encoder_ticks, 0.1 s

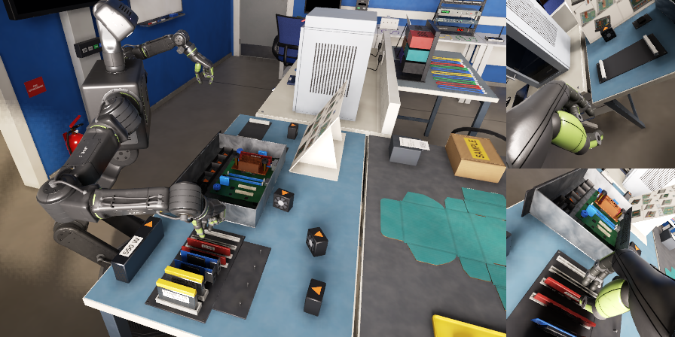R joints 118 115 -109 97 116 -89 -75, 254 -518 97, 1 1 -100, 50 87 1, 14, tips 15 32 125, 23 61 125, 6 61 126, -10 40 66, -21 39 59. L joints 118 104 -96 125 92 -74 8, 347 400 194, 0 0 -100, -96 26 0, 15, tips 15 -26 124, 15 -68 125, 6 -43 74, -10 -40 66, -21 -39 59. Torso joints 413. Base. Camera 225 -1188 745, 19 81 -56, 98 -21 3
3393,3354,811,3150,3368,1039,1198,14,15,32,125,23,61,125,6,61,126,-10,40,66,-21,39,59,3386,3226,954,3474,3093,1208,2138,15,15,-26,124,15,-68,125,6,-43,74,-10,-40,66,-21,-39,59,413,0,0,2048

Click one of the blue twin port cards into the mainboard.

3393,3356,822,3056,3367,988,1116,13,15,32,125,23,61,125,6,61,125,-10,40,66,-21,40,59,3387,3226,954,3473,3093,1207,2138,14,15,-25,125,15,-67,125,6,-43,73,-10,-40,66,-21,-39,58,413,0,0,2048
